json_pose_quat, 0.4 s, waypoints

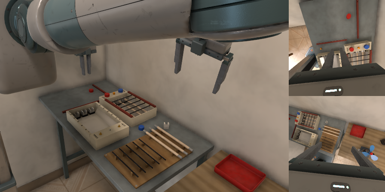R 453 -387 466, 28 24 -93, 20 -96 -19, 128. L 478 417 221, 0 0 -100, 100 1 0, 25. Base. Camera -103 -767 725, 60 66 -45, 76 -65 5
{"right": {"position": [0.453, -0.387, 0.466], "rotation": [0.112, -0.978, -0.085, -0.153], "gripper": 0.128}, "left": {"position": [0.478, 0.417, 0.221], "rotation": [0.003, 0.705, 0.709, 0.000], "gripper": 0.025}, "base": [0.000, 0.000, 0.000]}

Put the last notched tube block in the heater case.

{"right": {"position": [0.458, -0.369, 0.422], "rotation": [0.150, -0.958, -0.140, -0.201]}, "left": {"rotation": [0.003, 0.705, 0.709, 0.001]}}
